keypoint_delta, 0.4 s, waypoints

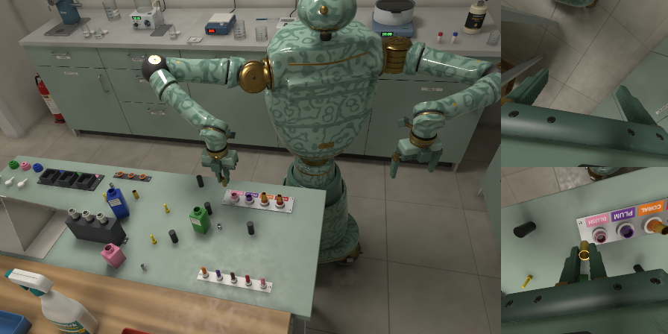R -174 855 838, -1 100 1, 97 1 -23, 15. L 428 819 785, 0 100 0, 99 0 12, 110. Base. Camera 952, -7 69 72, 100 9 0

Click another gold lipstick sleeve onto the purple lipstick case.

R572514473509501498494500502 L500500500 B500500500
